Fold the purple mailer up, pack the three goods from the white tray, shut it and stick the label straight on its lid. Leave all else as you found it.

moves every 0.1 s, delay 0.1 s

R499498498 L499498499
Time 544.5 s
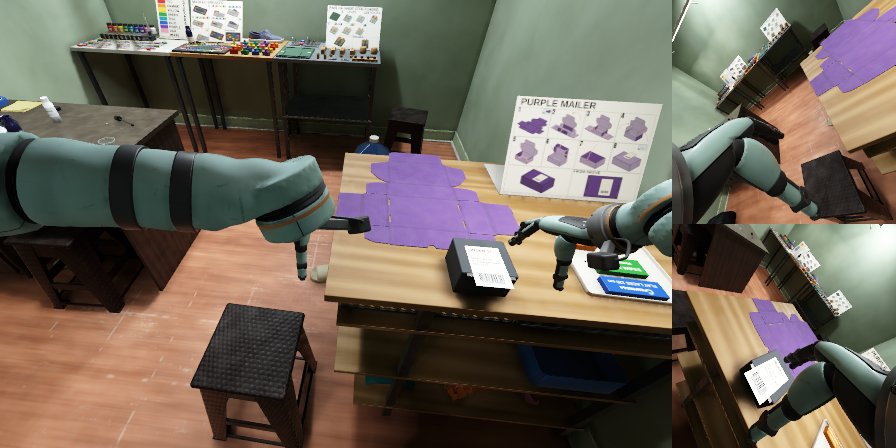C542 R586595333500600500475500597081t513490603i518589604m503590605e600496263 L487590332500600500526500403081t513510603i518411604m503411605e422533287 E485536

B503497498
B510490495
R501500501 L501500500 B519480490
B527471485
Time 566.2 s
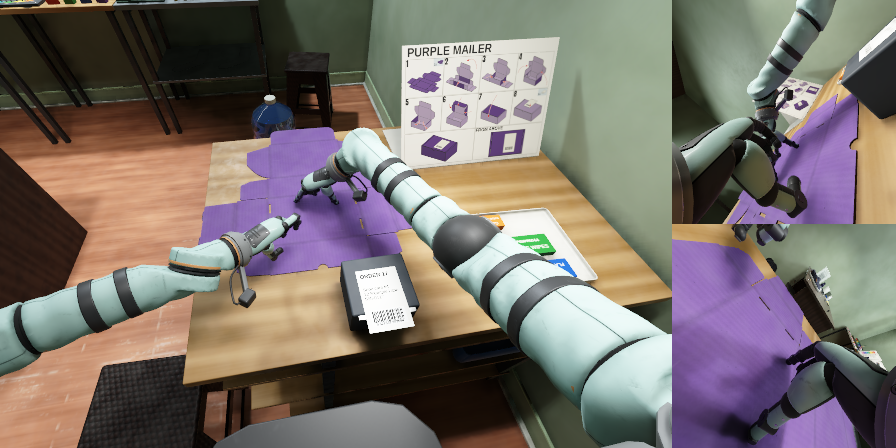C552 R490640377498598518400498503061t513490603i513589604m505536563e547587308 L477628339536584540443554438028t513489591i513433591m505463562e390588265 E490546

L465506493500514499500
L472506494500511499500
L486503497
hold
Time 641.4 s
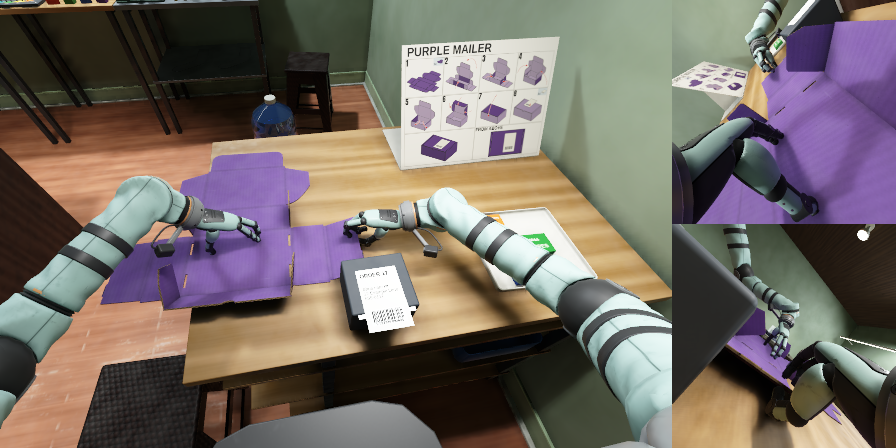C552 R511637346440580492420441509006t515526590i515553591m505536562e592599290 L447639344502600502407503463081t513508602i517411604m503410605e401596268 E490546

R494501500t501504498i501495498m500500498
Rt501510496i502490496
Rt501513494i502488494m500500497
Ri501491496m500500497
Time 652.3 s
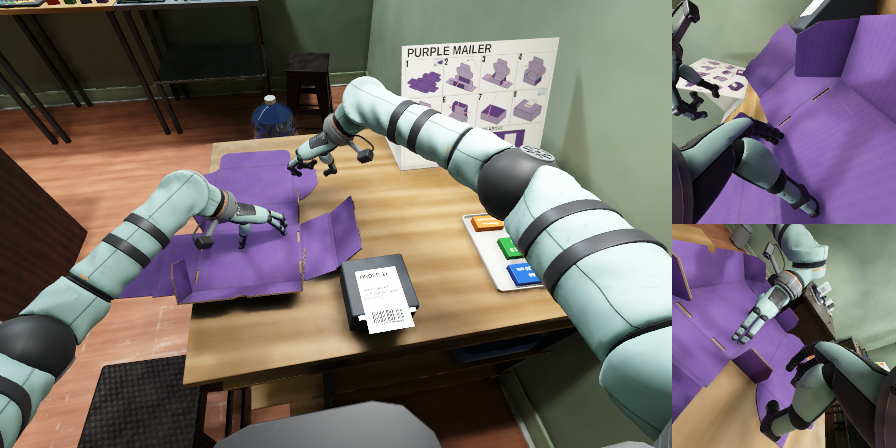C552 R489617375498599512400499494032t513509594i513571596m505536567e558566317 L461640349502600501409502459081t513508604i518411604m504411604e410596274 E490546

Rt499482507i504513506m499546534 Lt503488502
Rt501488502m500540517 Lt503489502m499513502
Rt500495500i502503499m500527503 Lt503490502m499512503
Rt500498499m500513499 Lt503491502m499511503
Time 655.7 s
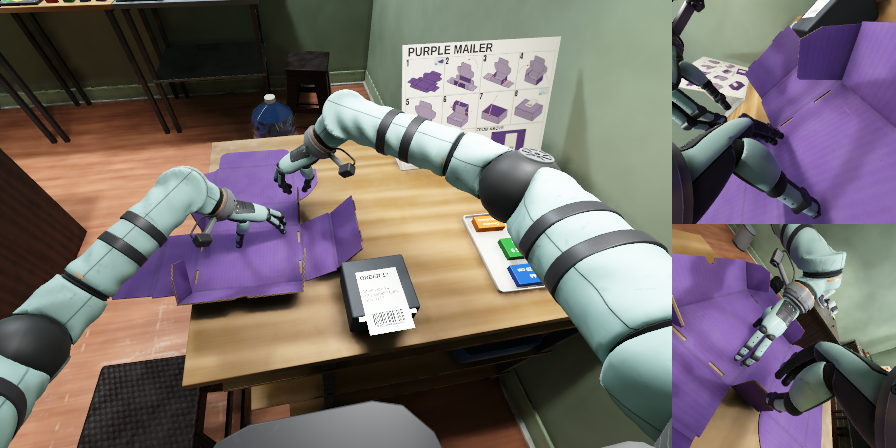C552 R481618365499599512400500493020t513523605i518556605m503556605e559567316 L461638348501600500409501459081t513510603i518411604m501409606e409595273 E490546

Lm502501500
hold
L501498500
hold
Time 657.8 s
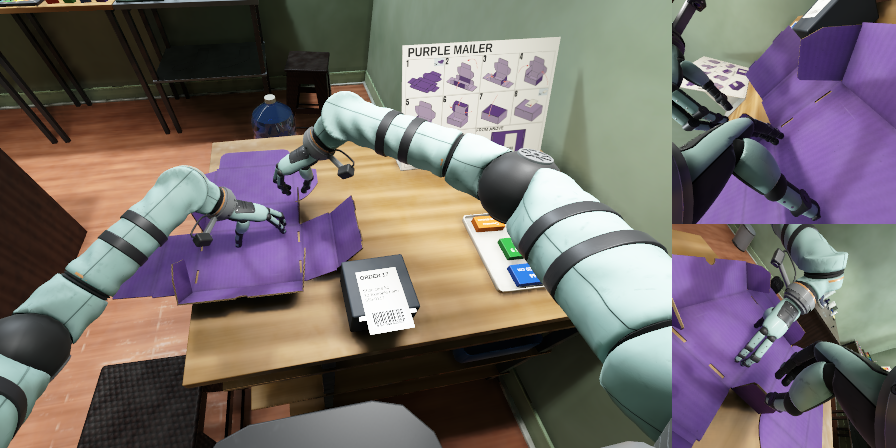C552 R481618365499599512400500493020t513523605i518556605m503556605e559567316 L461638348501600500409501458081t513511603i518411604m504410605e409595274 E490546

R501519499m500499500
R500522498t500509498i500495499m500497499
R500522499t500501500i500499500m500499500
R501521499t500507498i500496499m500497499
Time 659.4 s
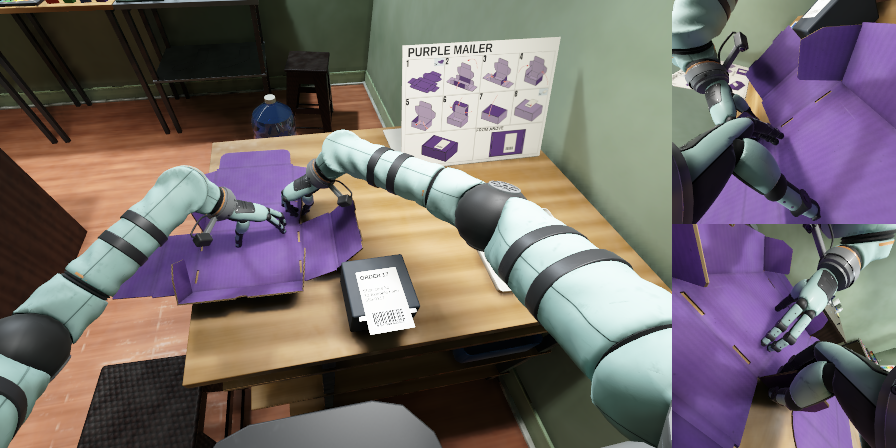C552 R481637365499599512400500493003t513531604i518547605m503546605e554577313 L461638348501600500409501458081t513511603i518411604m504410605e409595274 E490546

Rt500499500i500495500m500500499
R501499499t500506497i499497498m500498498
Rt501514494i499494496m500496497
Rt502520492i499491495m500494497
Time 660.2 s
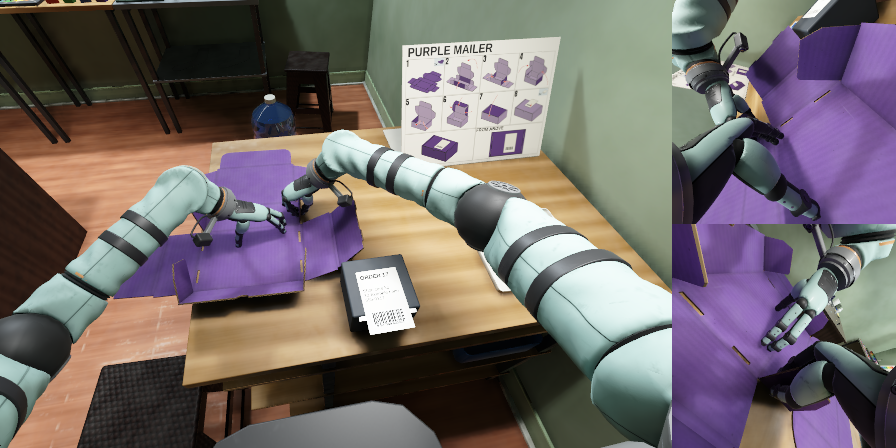C552 R481637365499599512400500493000t513534604i518544605m503545605e553577313 L461638348501600500409501458081t513511603i518411604m504410605e409595274 E490546

Rt502515494
R502498499
R504498500
R507498501500499501500 L500498498
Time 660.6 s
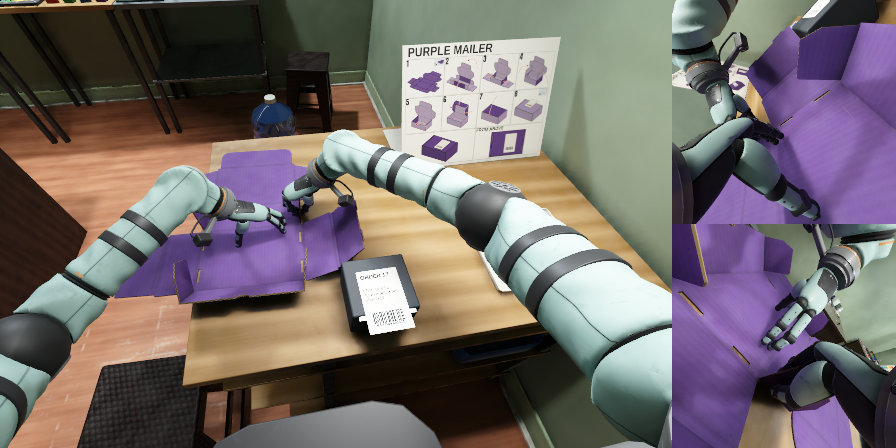C552 R481637366499599512400500493000t513534604i518544605m504545605e554577313 L461638348501600500409501458081t513511603i518411604m504410605e409595274 E490546

R509498501
R511498501500499500500
R512498502500498500500 L500499499
R511498502500498500500
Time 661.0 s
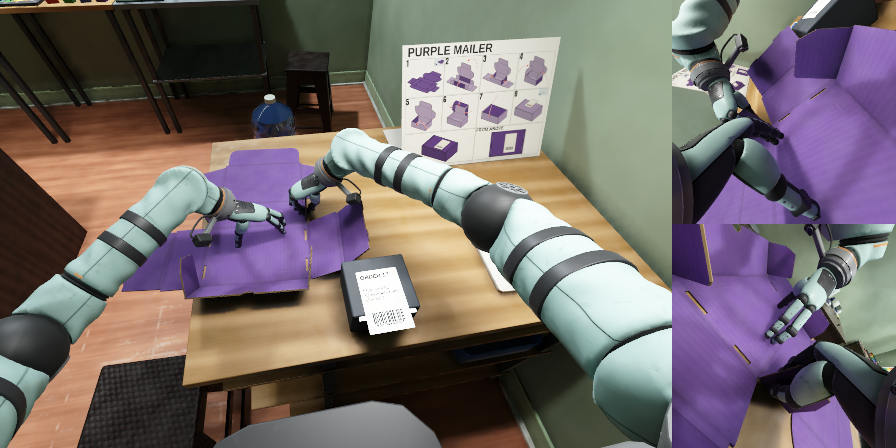C552 R485637367498599512400499491000t513534604i518544605m504544605e556578312 L461638348501600500409501458081t513511603i518411604m504410605e409595273 E490546

R509498502
R507498501 L500498498
R505499499500499500500t501512496i499492497m500495498
Rt500504499i500497499m500498499
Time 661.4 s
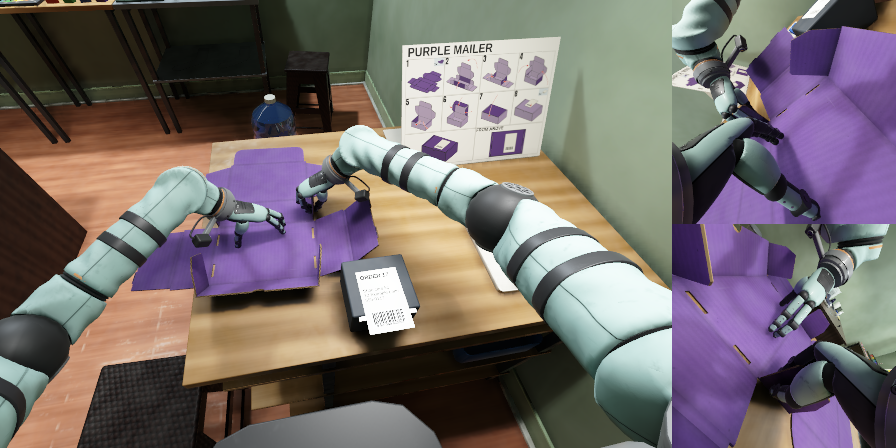C552 R489637368498599512401499489000t513534604i518544605m504544605e557578312 L461638347501600500409501458081t513511603i518411604m504410605e409595273 E490546

R501498499t500499500i500501500m500501500
Rt500499500i500501500m500501500 L500499499
Rt500498500i500502500m500502500
Rt500498500i500502500m500503500
Rt500496500i500504500m500504500
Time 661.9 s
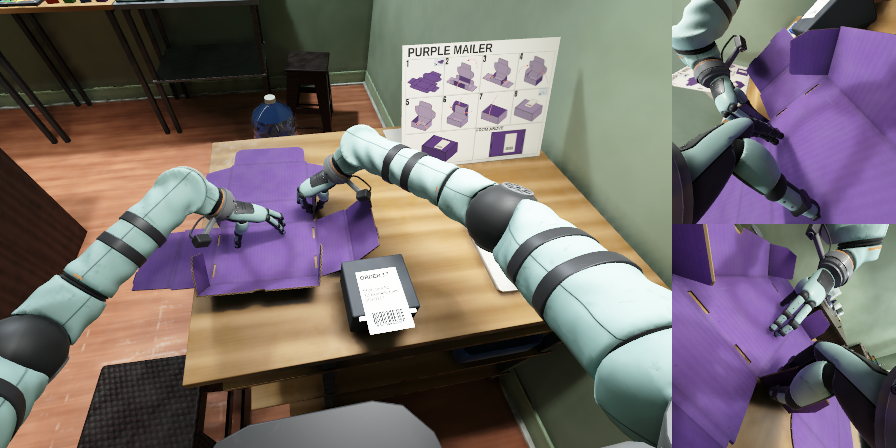C552 R489637368498599512401499489002t513531604i518546605m504546605e557578312 L461638347501600500409501458081t513511603i518411604m504410605e409595273 E490546

Ri500504500m500505500 L500498498
Ri500504500
hold
Rt500499500
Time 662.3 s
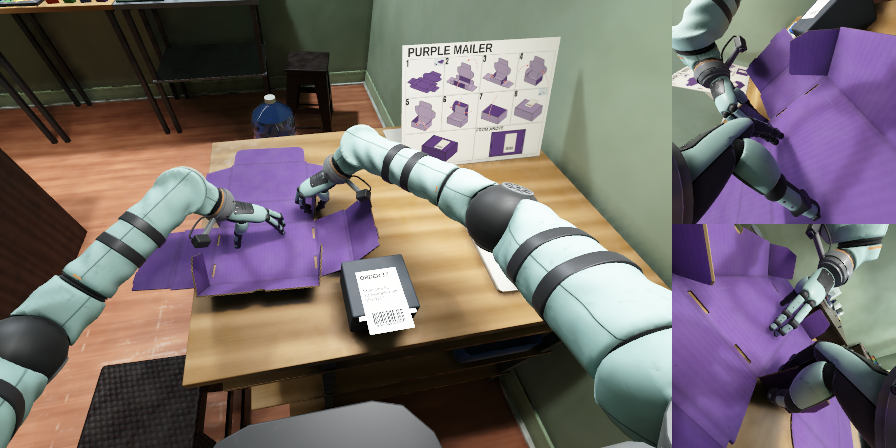C552 R489637368498599512401499489010t513528604i518550605m503551605e557578312 L461638347501600500409501458081t513511603i518411604m504410605e409595273 E490546

Ri500501500
R501497499
R501490504500502500500 L500502499
R500483509500503500500 L500506499
R499480512500503500500t500499500 L501506499
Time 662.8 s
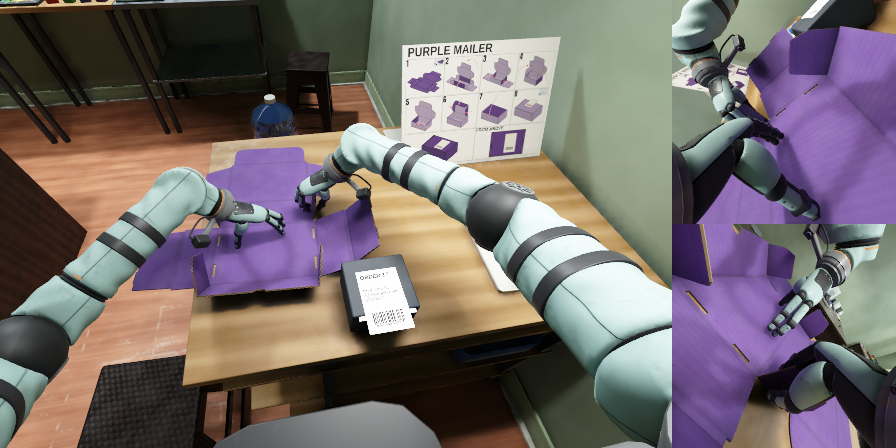C552 R489636369498599512401499490012t513527604i518552605m503552605e557577313 L461638347501600500409501459081t513511603i518411604m504410605e409596273 E490546

R499481511500503500500 L500505499
R500488507 L500505499
L500505499
hold
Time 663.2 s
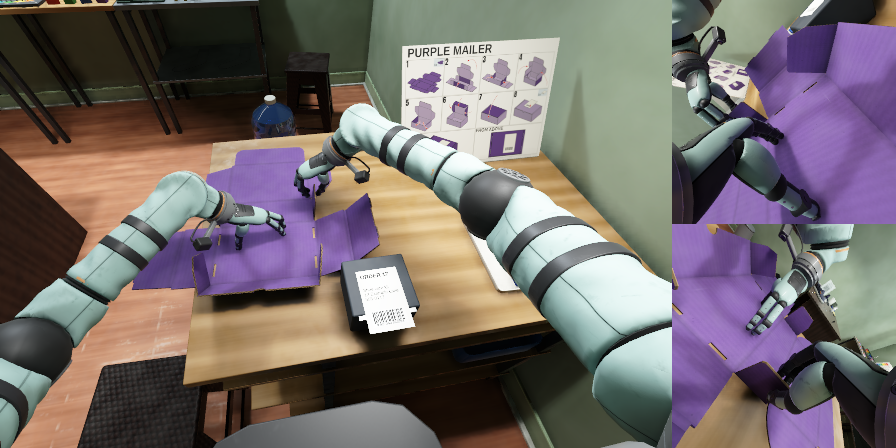C552 R489629374498599511400499494013t513526604i518552605m503552605e554573315 L461640348502600501409503458081t513511603i518411604m504410605e410597273 E490546

L500505499
Lm499500501
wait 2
Lt501499500
Lm499500502
hold
Lt501498500
Lt501498500
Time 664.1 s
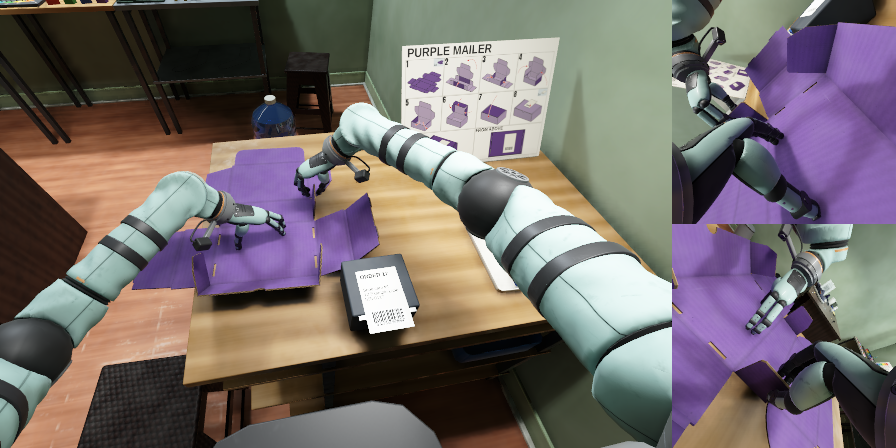C552 R489629375498599512400499494013t513526604i518552605m503552605e553573315 L461639348503600502409503459081t513511603i518411604m504410605e409597273 E490546

Lt501497501m499500501
Lt501496501
Lt501495501
hold
L501506499
Lt500497500
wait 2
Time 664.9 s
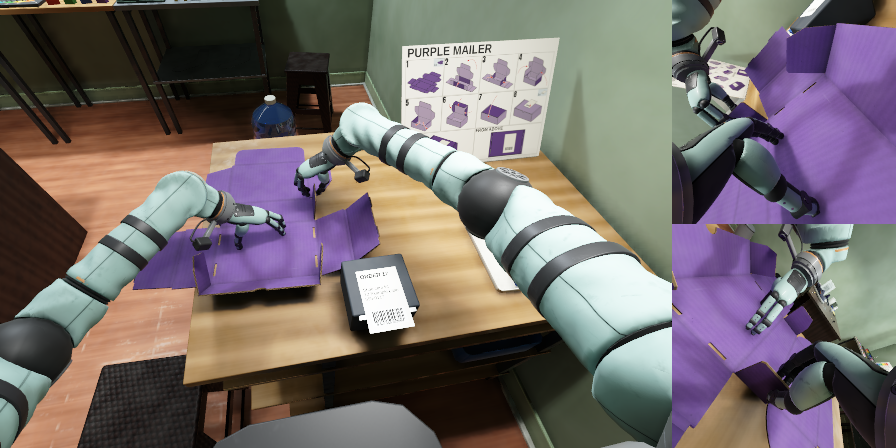C552 R489629375498599512400499494013t513526604i518552605m503552605e553573315 L461639348502600502409503459081t513508603i518411604m503409605e409597274 E490546

hold
hold
hold
Lm499502500
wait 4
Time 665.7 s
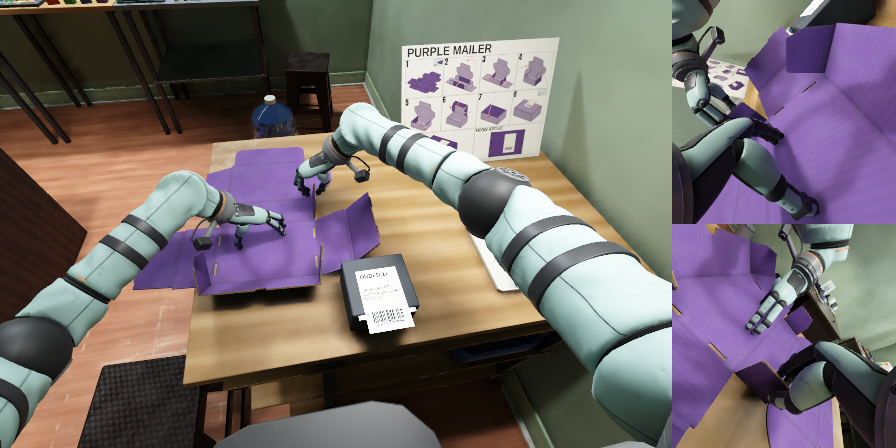C552 R489629375498599512400499494013t513526604i518552605m503552605e553573315 L461639348502600501409502459081t513509602i518411604m503410605e409596274 E490546

Lm500503502
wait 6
Lm500504502
R501499499500501500500
R503499500500504500500t500504499i500498499m500498499e506497501
R505499502500506500500t500499500i500501500m500499500
Rt500503500i500498500
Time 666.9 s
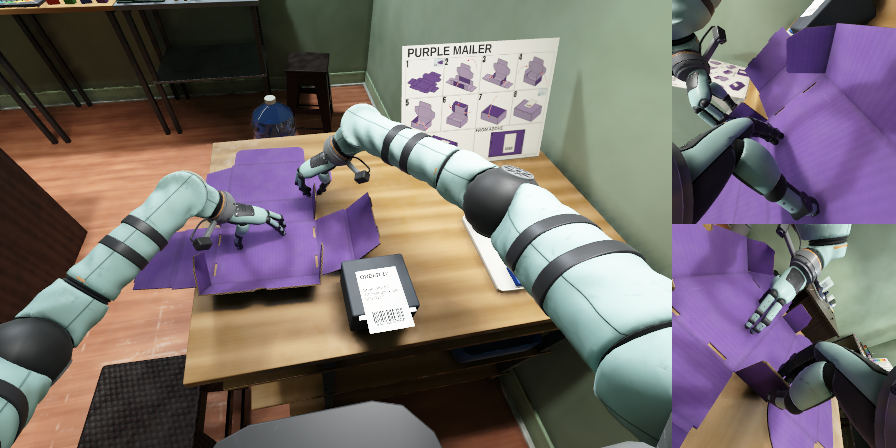C552 R490629375499599512400499498011t513528604i518551605m503551605e555573315 L461639348502600502409503458081t513508602i518411604m503410605e409597273 E490546

Rt501506498i500496499m500498499
Rt501509497i499494498m500497499 Lm500504501
Rt500502501i500497501m500496501
R501499499m500497501
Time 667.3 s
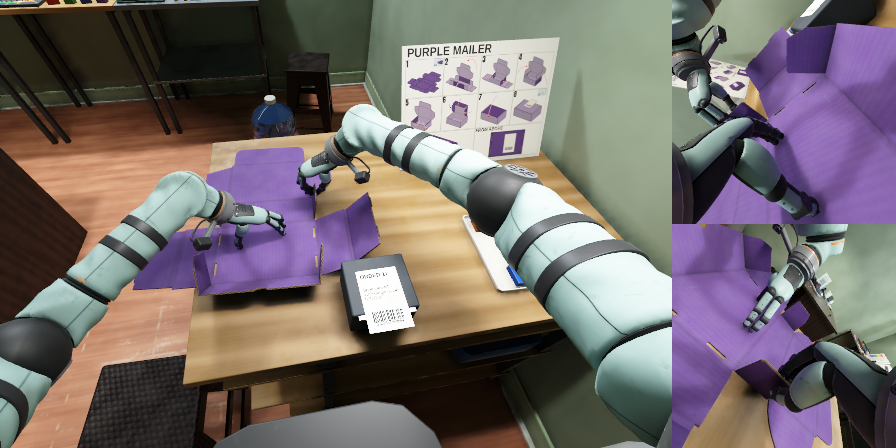C552 R490629375499599512400499500002t514533602i518547604m503549604e556572315 L461639348502600502409503458081t513508602i518411604m503410605e409597273 E490546

Rt499494502i500504501m500501501
Rt500504499i500497499m500497499
Rt501511496i499493497m500495498
Rt501513496i499491497m500494498
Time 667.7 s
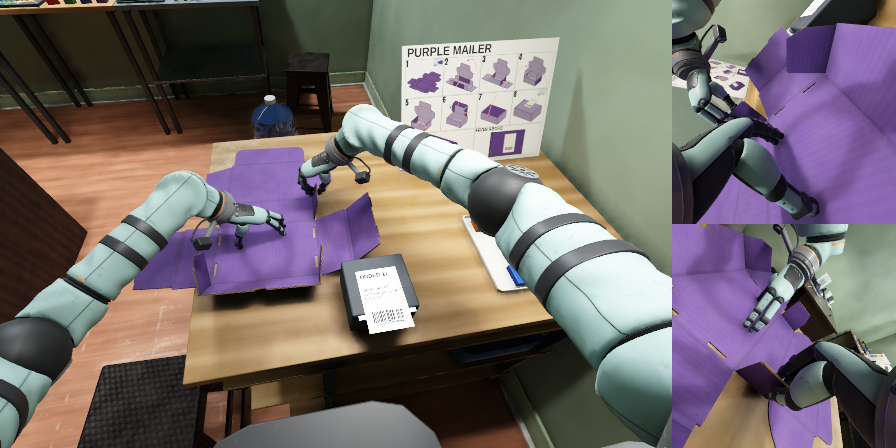C552 R490629375499599512400499500004t513531604i518548605m503547605e556572315 L461639348502600502409503458081t513508602i518411604m503410605e409596273 E490546

hold
Ri500495498
hold
hold
Rm501495498
Lm500505501
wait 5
Lm501505502
hold
R500498499501500500500
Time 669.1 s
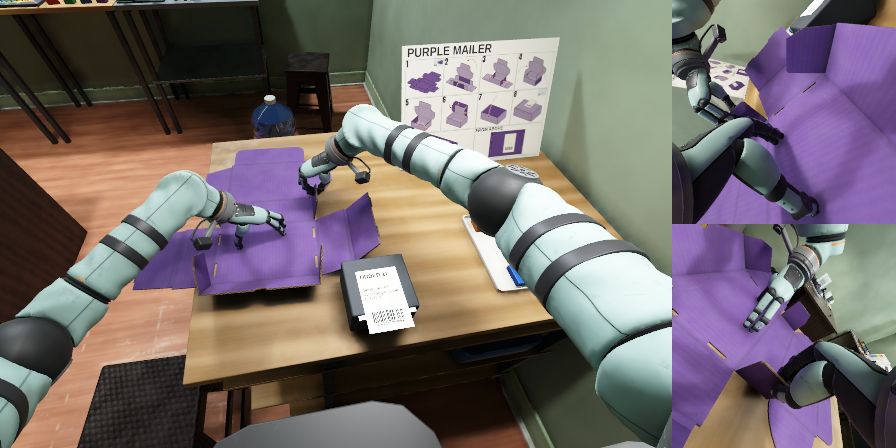C552 R490629375499599512400499499000t513533604i517545604m504546605e556572315 L461639348502600501409502458081t513508602i518411604m503410605e409596273 E490546

R501496497502500500500
R501494494502500500500
R501492491503500501500
R501492488504500501500
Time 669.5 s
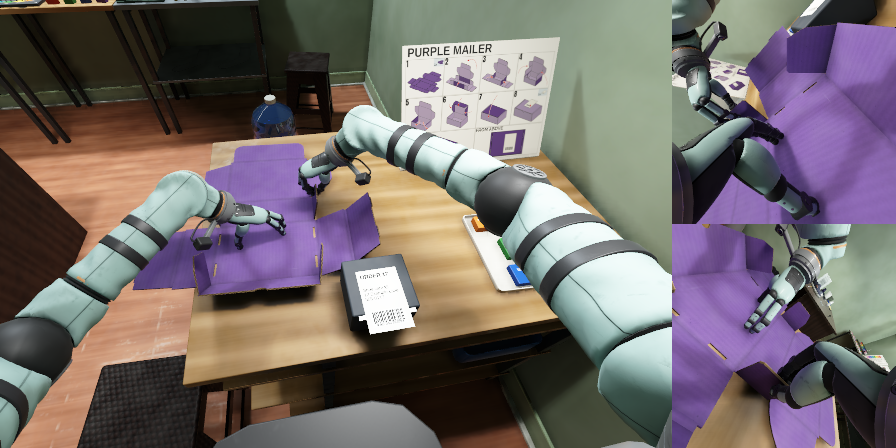C552 R490628374499599514400499499000t513533604i517545604m504546605e560572315 L461639348502600501409503458081t513508602i518411604m504410605e409596273 E490546

R502491485504500501500 Lt499497501
R501491483505500501500 Lm499505502
R500492482505500500500 Lm498506502
R500494481505500500500
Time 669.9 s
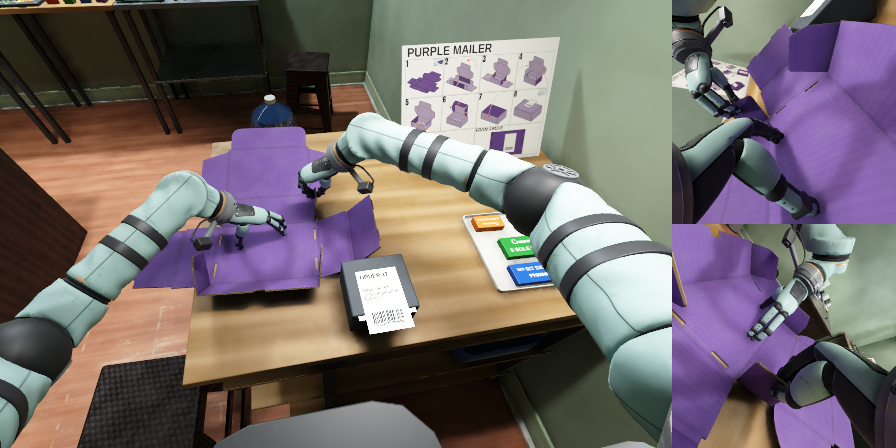C552 R490625368498598521400498500000t512533604i517545604m504546605e569571314 L461639348502600501409503459081t513509603i518411604m506410605e409597273 E490546

R499496480505500501500 Lt499497500
R499499480505500501500
R500501481504500501500t503510496m500495497 Lm496506501
R500503481504500501500
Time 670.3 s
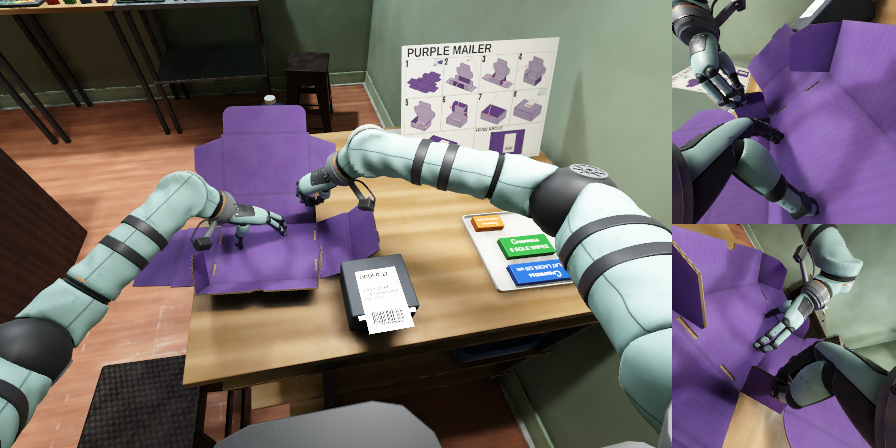C552 R490624361497595530400497500000t511533604i517545604m504545605e577570313 L461639348503600501409503459081t513508603i518411604m506410605e409597273 E490546

R501506481505500500500
R501508483505500500500 Lt500498500m496506501
R501508486504500500500t505510497 Lt500498501m496505502
R501507489503500500500e504505497
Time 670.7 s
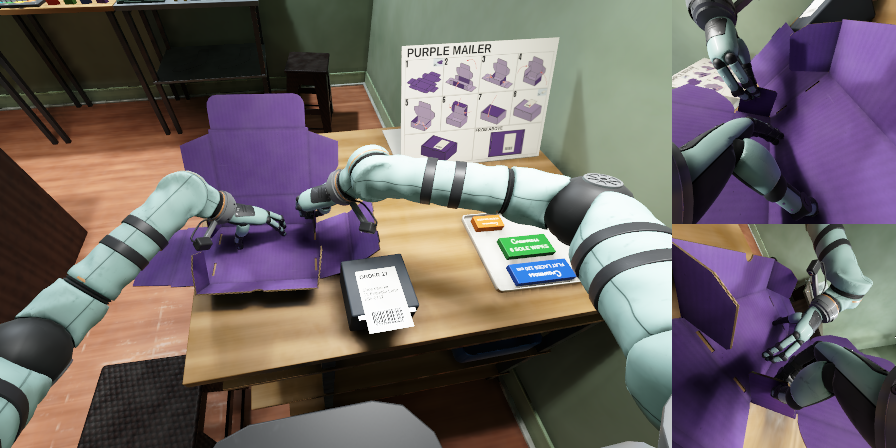C552 R490626353496593537400496499000t511534603i517545604m504545604e581573311 L461639348502600501409503459081t513508602i518411604m504411605e409597274 E490546

R501507492 L499506500499500501500
R501506495501500500500
L498506499m499503501
R500502499 Lt500497500
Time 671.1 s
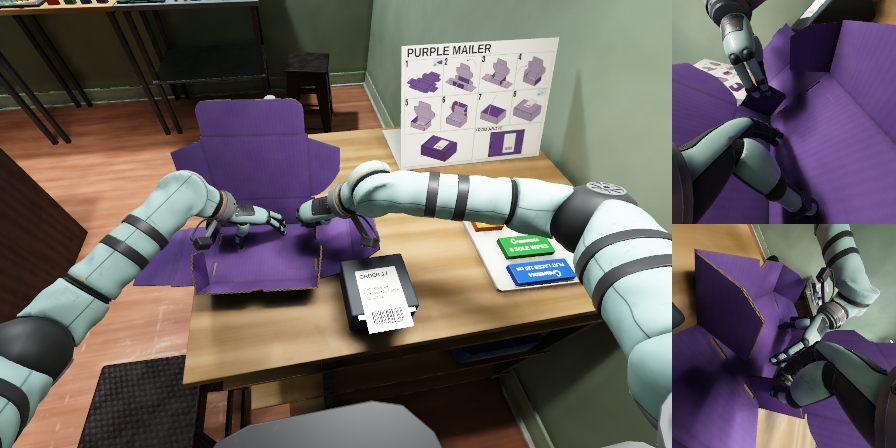C552 R491628350495591541400495499000t512533604i517545604m504545604e583575310 L461639348503600502409503459081t513508603i518411604m502412606e409597274 E490546

Lm499503501
Rt505511496m500496499 Lm500502501
L499506499
hold
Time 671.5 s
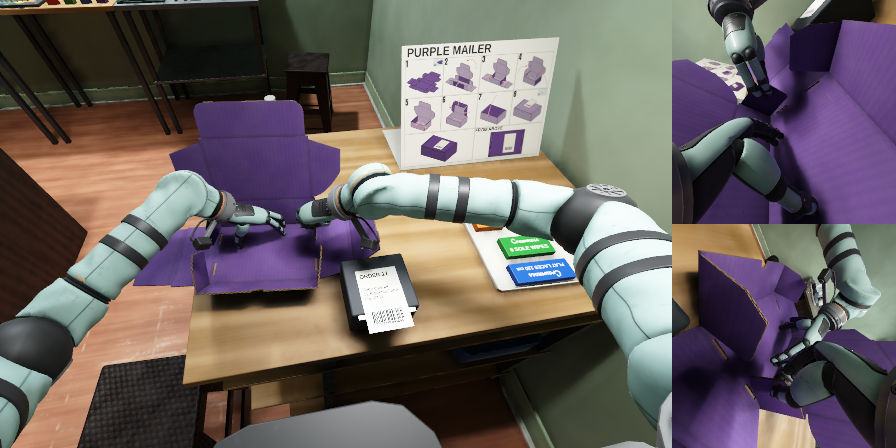C552 R491628350495591541400495499000t512533604i517545604m504545604e583575310 L461639348502600501409503459081t513508603i518411604m502411605e409596274 E490546

Lt500498500
hold
Lm500502501
L500500497t500488503i500508501m501505500
L500480489i500514501m501510500
L498459482499499499500t500490502i500516501m501512500
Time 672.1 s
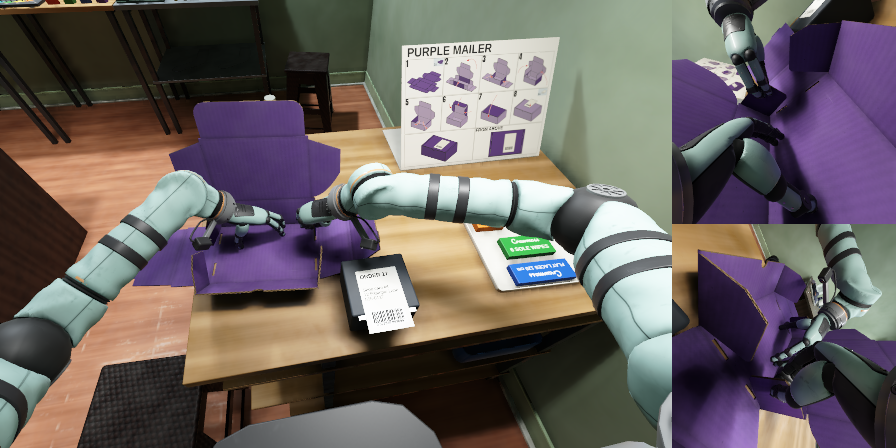C552 R491628349495591541400495499000t512534604i517545604m504545605e583575309 L461638347502600501409502459076t513503604i517415605m503413606e409596273 E490546

L491452476498497491500i500507500m500512500
L485454473497495484500i500506500m500510500
L480459473496494479500t500498499m500505500
L479467475493491476500t500498500m500504500
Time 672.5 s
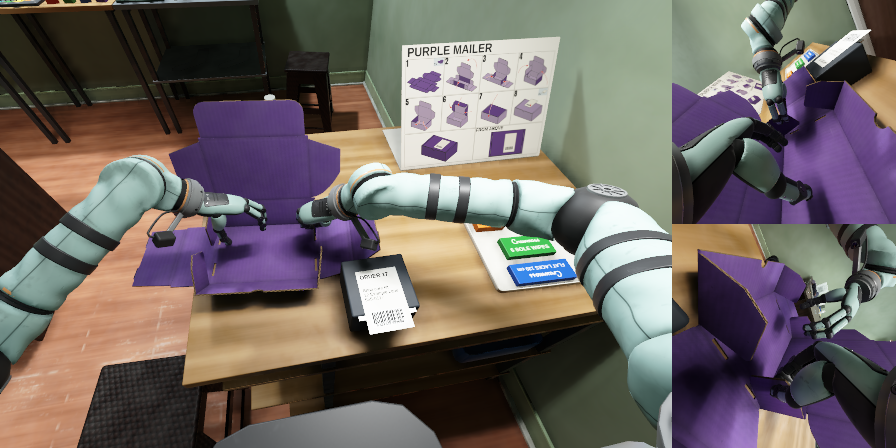C552 R491628349495591541400495499000t513534604i517545604m504545605e584575309 L457618337518598499413516453056t513496605i517427605m503427605e397593266 E490546

L484481482489487475500t500497500
R501501500 L488493489485483474500t500496500i500504500
L490498491483482474500t500501500i501500500
L490500491483482474500t500499500i500501500m500501500
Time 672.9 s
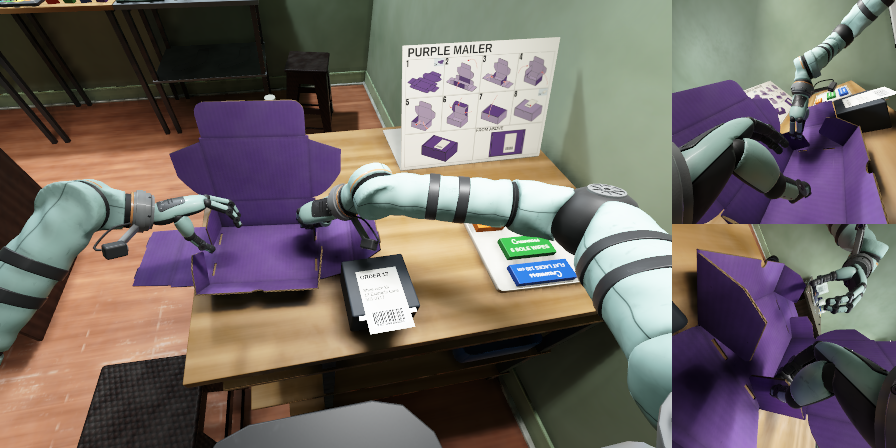C552 R491628349495591541400495499000t513534604i517545604m504545605e584575309 L451611329555583491436535432050t513492605i517431605m503429605e389597253 E490546

L491502491483482474500i500498500m500500499
L491504491484482475500i500499500m500500499
L492504491484482475500m500499500
L494504492484482475500
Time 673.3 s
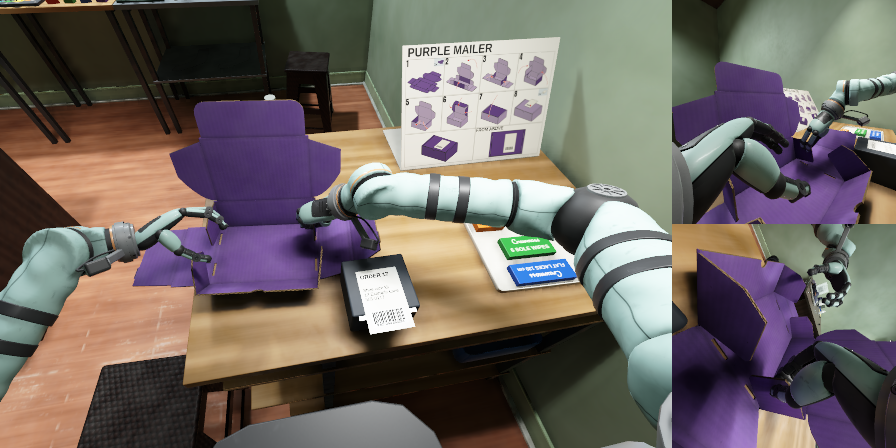C552 R491628349495591541400495499000t513534604i517545604m504545605e584575309 L448612326585553493472532410050t513492605i518430605m503430605e390604239 E490546

L495505493484482475500e515519470
L495509493485483477500
L495521492489488483500m500501500
L495526492494493490500
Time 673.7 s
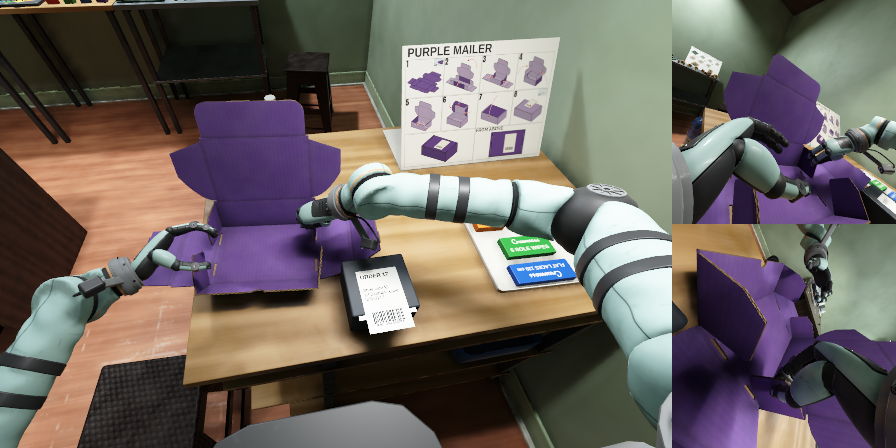C552 R491628349495591541400495499000t513534604i517545604m504545605e584575309 L445615324598519508506513401051t513492605i518430605m503429605e395612226 E490546

L498516495497497496500
hold
hold
Rt506510496
hold
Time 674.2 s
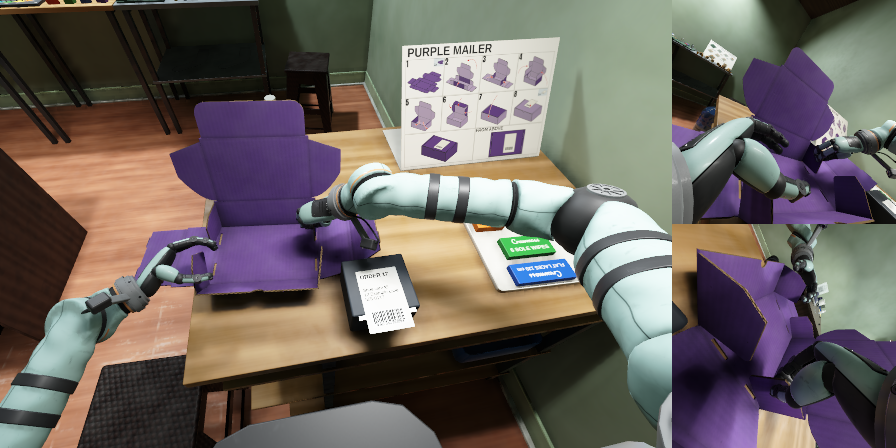C552 R491628349495591541400495499000t513534604i517545604m504545605e584575309 L444621322598514512511509401050t513492605i518430605m503429605e400616221 E490546

hold
L500498499
hold
L500498499
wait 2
R501502499 L499500503500502500500
R501504497 L498502507501503500500
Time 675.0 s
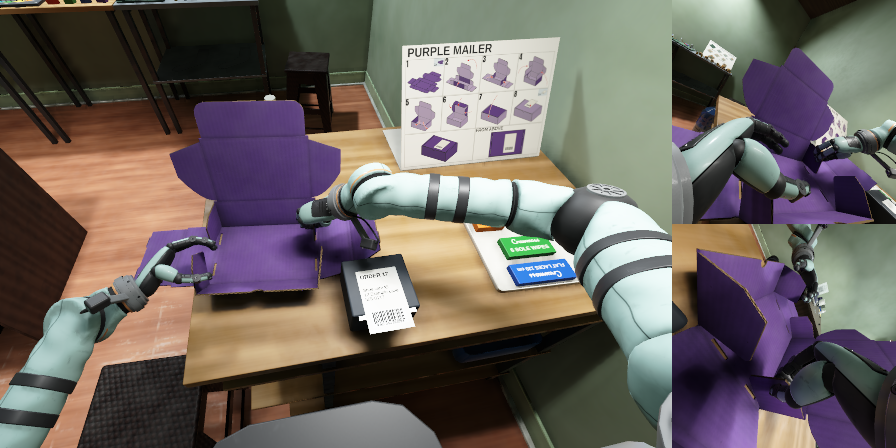C552 R491628349495591541400495499000t514534604i517545604m504545605e584575309 L444621322598514511510509401050t513492605i518430605m503429605e400615221 E490546

R501505496 L498502509501503500500
R502505496 L499500509500502500500
R502505496 L500499509
R501504497 L500498510t499500500
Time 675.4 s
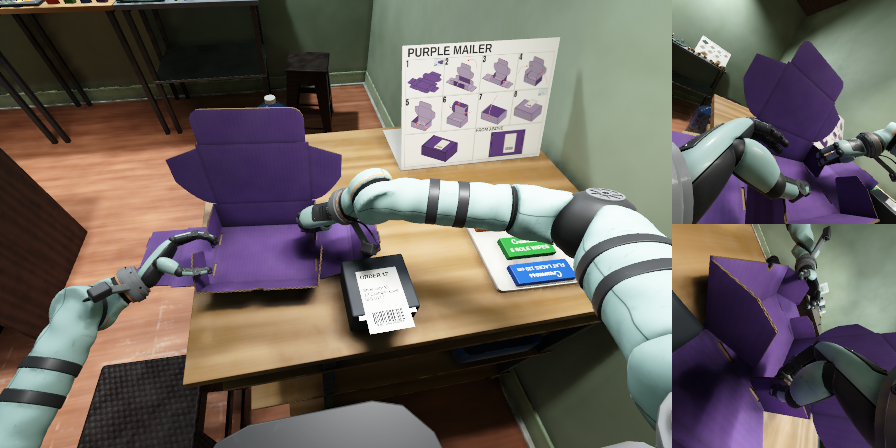C552 R491630348495591541400495499000t514534604i517545604m504545605e584576309 L443622326599513508506509401050t513492605i518430605m503429605e400615227 E490546

R501503498t503510496 L500499511
L501500512
L501500511
L500501511t498499499
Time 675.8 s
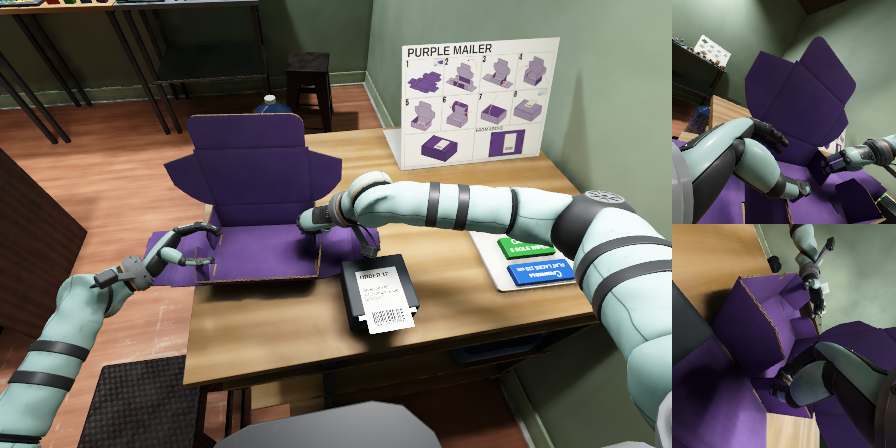C552 R491631347495591541400495499000t514534604i517545604m504545605e584577308 L443622332599513507506509401050t514492605i518430605m503429605e401615232 E490546

L500502511
L501502510
L501502507t497500500
L502502505
